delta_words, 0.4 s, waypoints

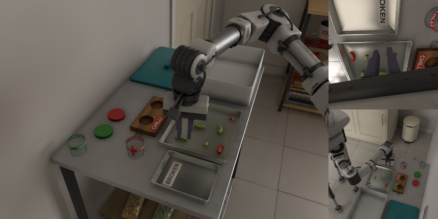R 52 540 579, 0 100 1, -98 0 19, 17. Base. Camera 616, -1 62 79, 100 1 0

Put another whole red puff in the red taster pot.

R right 104 down 11 away 4 cw 17 B500500500
